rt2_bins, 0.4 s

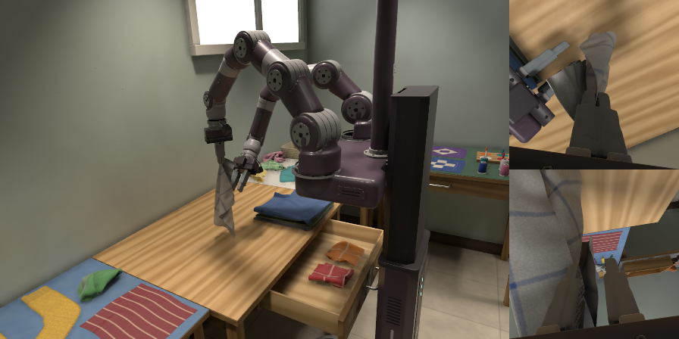R 455 32 1009, -4 75 -66, -100 -5 0, 24. L 495 60 1124, 1 0 -100, 65 76 0, 2. Base. Camera -282 989 1485, 53 -78 -32, -84 -54 -7

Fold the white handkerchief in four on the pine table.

0 127 138 118 128 128 128 190 128 128 128 128 128 128 245 128 128 128
